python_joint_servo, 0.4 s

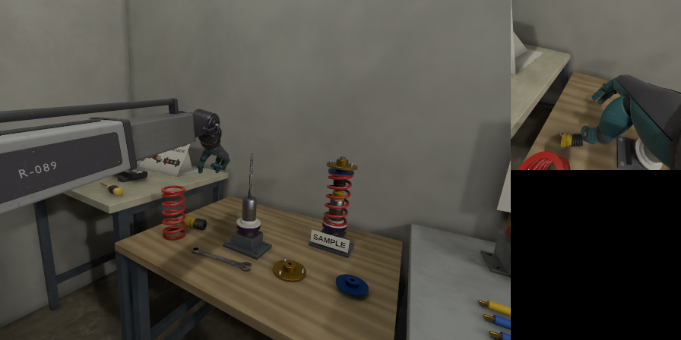R joints 2 97 180 12 -57 24, 834 44 244, 10 45 -89, 94 -33 -6, 57, tips 15 12 122, 24 84 123, 6 83 123, -9 31 79, -18 32 70. Torso joints 561. Camera 48 -447 454, 91 35 -22, 37 -93 5
arm.servo_j([0.034, 1.694, 0.180, 0.217, -0.995, 0.424])
arm.gripper.move(0.057)
arm.move_thumb(0.015, 0.012, 0.122)
arm.move_index(0.024, 0.084, 0.123)
arm.move_middle(0.006, 0.083, 0.123)
arm.move_ring(-0.009, 0.031, 0.079)
arm.move_little(-0.018, 0.032, 0.070)
torso.move(0.561)

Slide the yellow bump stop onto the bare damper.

arm.servo_j([0.056, 1.582, 0.209, 0.458, -1.035, 0.033])
arm.gripper.move(0.065)
arm.move_thumb(0.015, 0.008, 0.122)
arm.move_index(0.024, 0.087, 0.123)
arm.move_middle(0.006, 0.087, 0.123)
arm.move_ring(-0.009, 0.031, 0.078)
arm.move_little(-0.018, 0.033, 0.071)
